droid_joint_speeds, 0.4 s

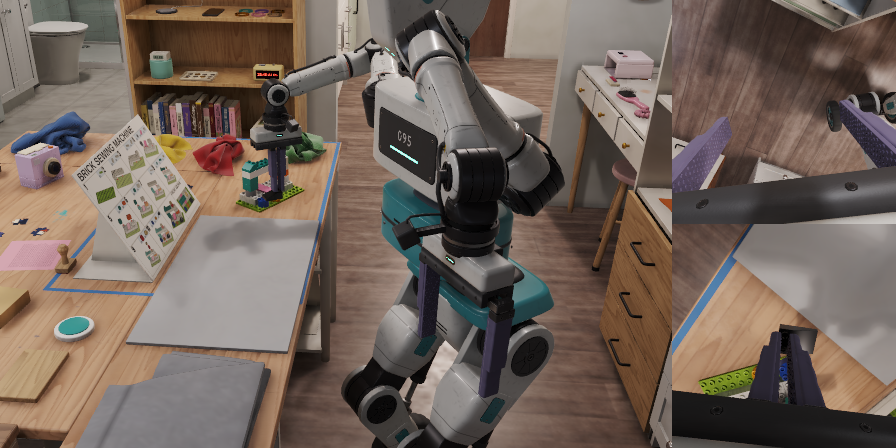R joints 76 124 -91 118 91 -75 -95, 188 -556 92, 1 1 -100, 100 -1 1, 8. L joints 143 -10 118 103 40 71 110, 355 471 287, 0 0 -100, 0 -100 0, 128. Torso joints 303. Base. Camera 838 1064 861, -41 -79 -45, -89 45 1

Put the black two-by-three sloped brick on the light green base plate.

[0.05, 0.25, -0.16, -0.52, 0.13, 0.06, -1.52, 1.00, 0.00, 0.00, 0.00, 0.00, 0.00, 0.00, 0.00, 0.00, 0.001, 0.000, 0.000, 0.000]
